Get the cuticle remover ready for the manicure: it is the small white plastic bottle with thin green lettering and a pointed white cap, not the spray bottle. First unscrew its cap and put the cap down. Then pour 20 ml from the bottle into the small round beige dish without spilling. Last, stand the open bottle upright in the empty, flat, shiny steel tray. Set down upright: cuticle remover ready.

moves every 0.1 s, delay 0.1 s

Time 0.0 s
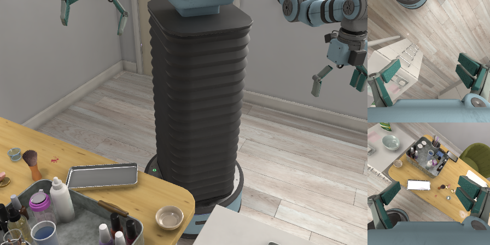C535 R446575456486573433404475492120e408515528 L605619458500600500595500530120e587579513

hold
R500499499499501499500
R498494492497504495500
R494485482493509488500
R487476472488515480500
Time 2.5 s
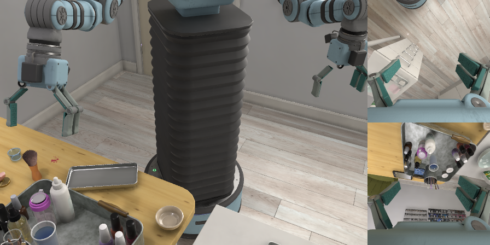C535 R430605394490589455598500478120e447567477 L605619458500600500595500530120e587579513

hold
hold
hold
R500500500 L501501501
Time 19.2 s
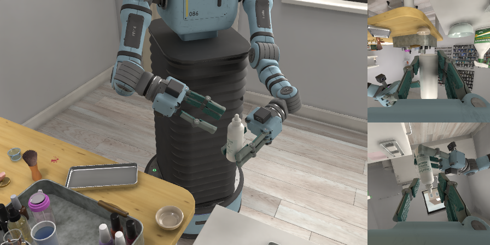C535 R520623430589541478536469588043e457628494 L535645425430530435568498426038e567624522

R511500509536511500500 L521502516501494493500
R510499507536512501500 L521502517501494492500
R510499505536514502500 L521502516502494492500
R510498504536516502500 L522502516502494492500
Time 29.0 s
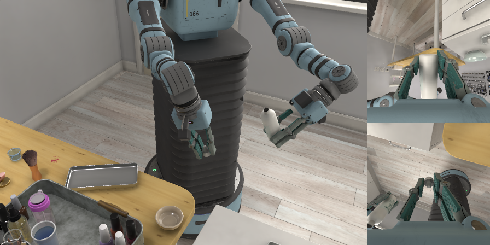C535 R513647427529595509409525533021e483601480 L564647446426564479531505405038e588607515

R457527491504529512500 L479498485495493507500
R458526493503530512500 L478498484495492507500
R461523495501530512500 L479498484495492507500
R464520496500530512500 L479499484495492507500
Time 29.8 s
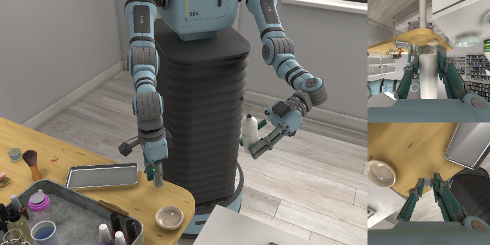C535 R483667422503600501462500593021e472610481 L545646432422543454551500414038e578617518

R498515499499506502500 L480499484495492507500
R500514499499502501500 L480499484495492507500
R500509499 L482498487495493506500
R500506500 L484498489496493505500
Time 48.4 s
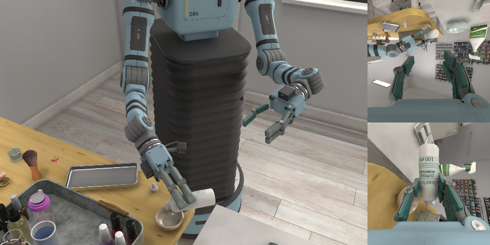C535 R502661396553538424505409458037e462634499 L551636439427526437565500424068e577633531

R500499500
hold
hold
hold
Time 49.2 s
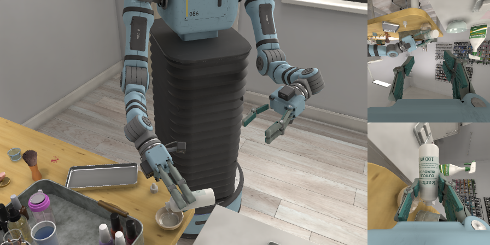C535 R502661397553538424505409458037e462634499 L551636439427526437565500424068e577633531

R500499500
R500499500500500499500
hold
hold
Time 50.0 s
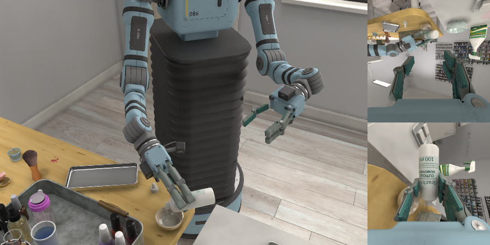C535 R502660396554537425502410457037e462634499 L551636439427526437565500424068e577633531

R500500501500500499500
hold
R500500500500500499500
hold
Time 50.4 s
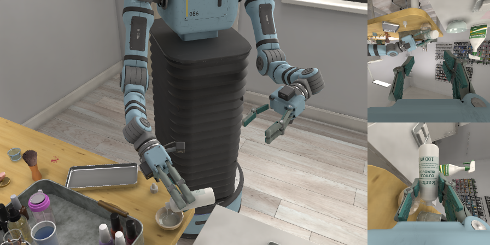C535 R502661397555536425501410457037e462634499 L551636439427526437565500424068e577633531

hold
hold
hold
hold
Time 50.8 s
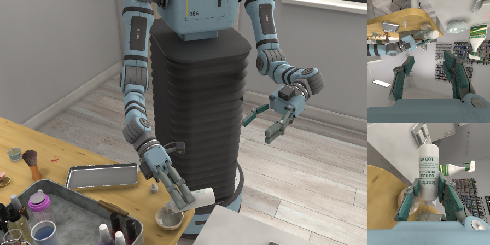C535 R502661396555536425501410457037e462634499 L551636439427526437565500424068e577633531

hold
hold
hold
hold
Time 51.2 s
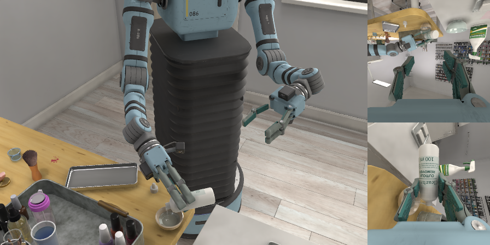C535 R502661396555536425501410457037e462634499 L551636439427526437565500424068e577633531

hold
hold
hold
hold
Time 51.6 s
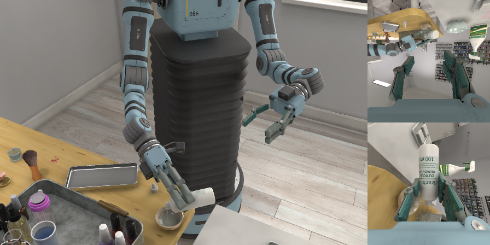C535 R502661396555536425501410457037e462634499 L551636439427526437565500424068e577633531

hold
hold
hold
hold
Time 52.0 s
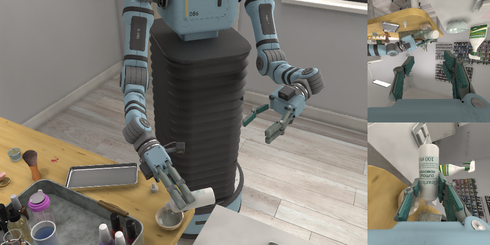C535 R502661396555536425501410457037e462634499 L551636439427526437565500424068e577633531

hold
hold
R500499501500499502500
R501499501498499510500
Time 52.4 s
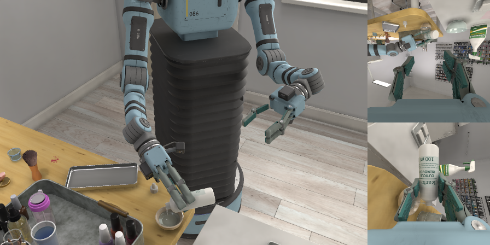C535 R502661396555536425501410457037e462634499 L551636439427526437565500424068e577633531

R501499500496500519500
R501498500495501523500
R500497500495501522500
R499497500495500520500
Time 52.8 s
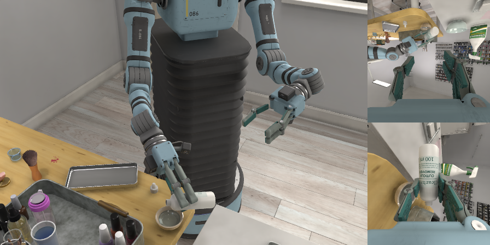C535 R502660397544546423527411463037e464635500 L551636439427526437565500424068e577633531

R499497500496500519500
R498498500496501518500
R499499499496500516500
R499500500497500513500
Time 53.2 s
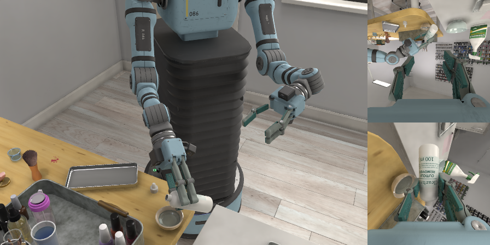C535 R501659396530551419551420468037e469636501 L551636439427526437565500424068e577633531

R499499500498500509500
R499499500499500505500
hold
hold
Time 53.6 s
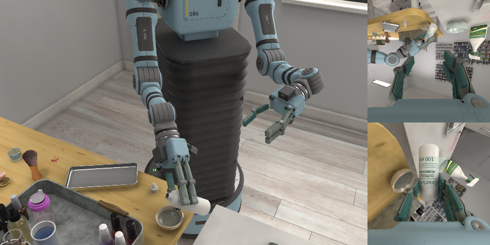C535 R501659396524552418560426470037e472636501 L551636439427526437565500424068e577633531

hold
hold
hold
hold
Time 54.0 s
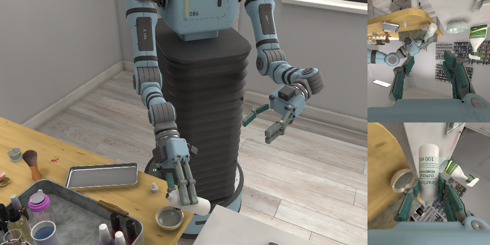C535 R501659396524552418560426470037e472636501 L551636439427526437565500424068e577633531

hold
hold
hold
hold
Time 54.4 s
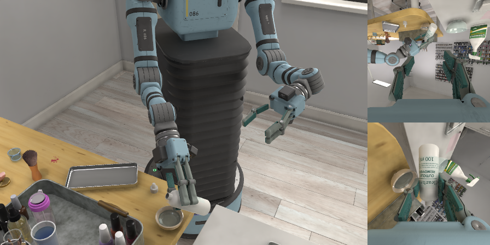C535 R501659396524552418560426470037e472636501 L551636439427526437565500424068e577633531

hold
hold
hold
hold
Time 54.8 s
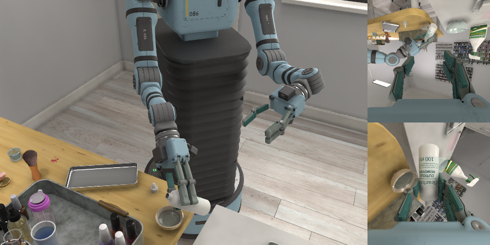C535 R501659396524552418560426470037e472636501 L551636439427526437565500424068e577633531

hold
hold
hold
hold
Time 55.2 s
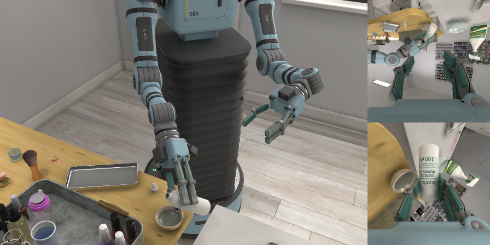C535 R501659396524552418560426470037e472636501 L551636439427526437565500424068e577633531

hold
hold
hold
hold
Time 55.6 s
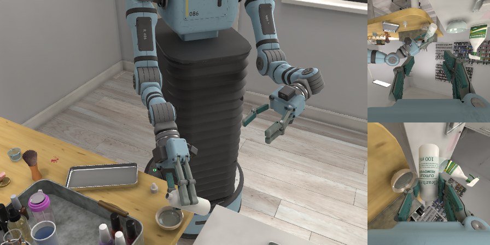C535 R501659396524552418560426470037e472636501 L551636439427526437565500424068e577633531

hold
hold
hold
hold
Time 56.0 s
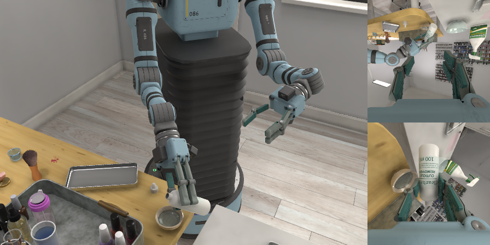C535 R501659396524552418560426470037e472636501 L551636439427526437565500424068e577633531

hold
R500497500499500503500
R499494500499500507500
R497488500498501512500
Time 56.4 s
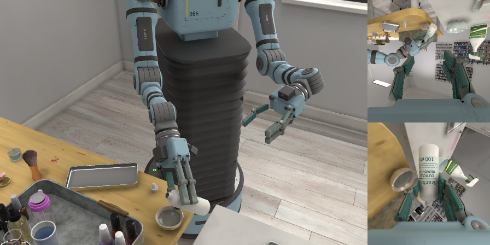C535 R501658396522552418562427471037e472636501 L551636439427526437565500424068e577633531

R495483501496501516500
R489482505496501519500
R481483510496502521500
R470488518497504520500
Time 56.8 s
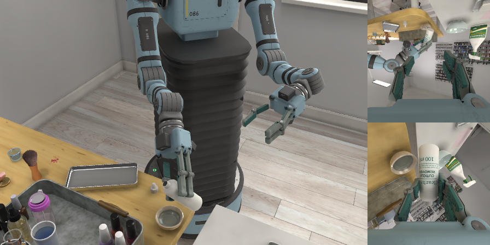C535 R497652398509552415578444474037e475636502 L551636439427526437565500424068e577633531

R460493526498506519500
R454496530498507517500
R451498532499508516500
R450499533499508516500
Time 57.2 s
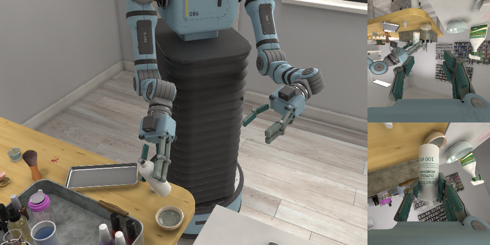C535 R479648410489548413589465469037e470643511 L551636439426526437565500424068e577633531

R450499533499508517500
R449499533499508517500
R450499533498508516500
R457504530499508514500
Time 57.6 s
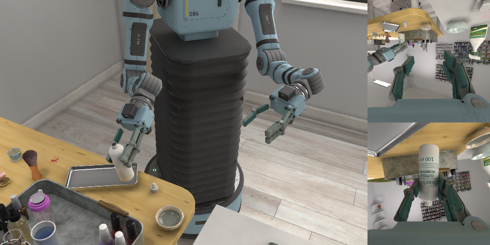C535 R457648424470541414591486461037e457648523 L551636439426525437565500424068e577633531

R465509524499507512500
R476516516499505509500
R486522509500503505500
R494521504
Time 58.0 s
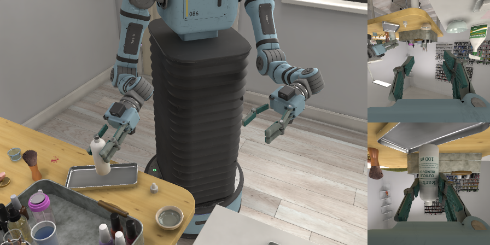C535 R444653433458534416589499454037e447649534 L551635439427526437565500424068e577633531

R499517502
R501511501
R500505501
R500502501
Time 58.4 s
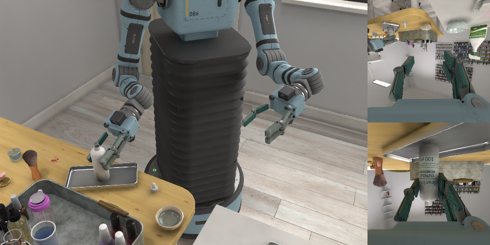C535 R443659434456534417589500454037e447649537 L551636439427526437565500424068e577633531

hold
hold
R500501500501500500519
hold
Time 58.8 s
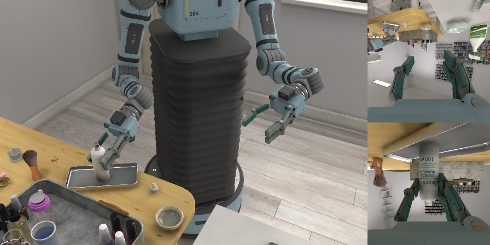C535 R443659434457534416589500454037e447649538 L551636439427526437565500424068e577633531

hold
hold
R500500501500500500515
R501498503
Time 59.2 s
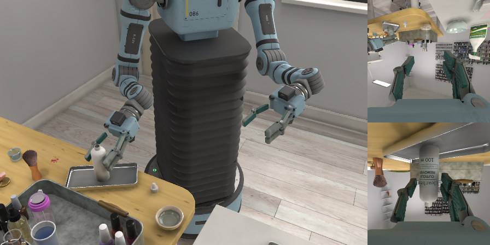C535 R443659434457534417589500454058e447650537 L551636439427526437565500424068e577633531

R503495506
R506490512
R509486518
R512483523
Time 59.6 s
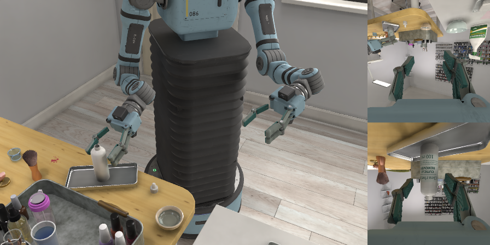C535 R445656438457534417589500454071e448650540 L551636439427526437565500424068e577633531

R514480525
R513482523
R510485519
R507489513
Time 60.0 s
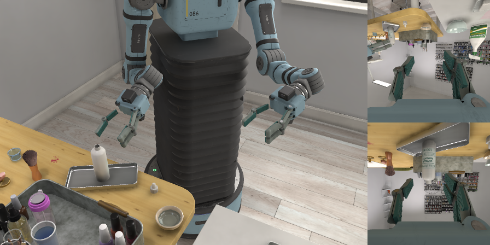C535 R451648449457535417589500454071e455652548 L551636439427526437565500424068e577633531

R504493508
hold
hold
hold
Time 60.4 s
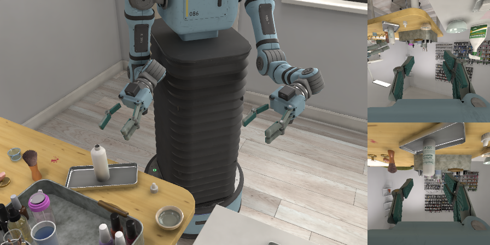C535 R453646452457534417589500454071e459652551 L551636439427526437565500424068e577633531

hold
hold
hold
hold
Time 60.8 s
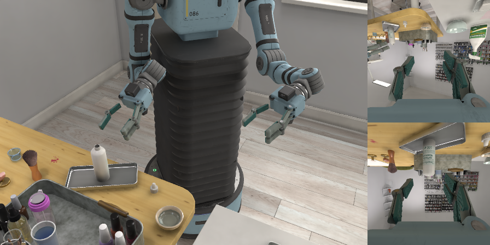C535 R453646452457534417589500454071e459652551 L551636439427526437565500424068e577633531

hold
hold
hold
hold
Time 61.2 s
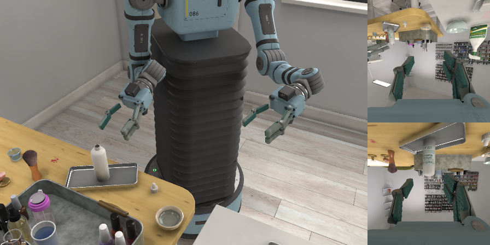C535 R453646452457534417589500454071e459652551 L551636439427526437565500424068e577633531

hold
hold
hold
hold
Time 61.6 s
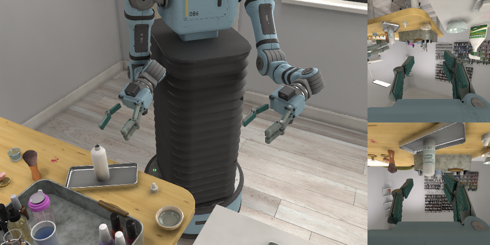C535 R453646452457534417589500454071e459652551 L551636439427526437565500424068e577633531

done
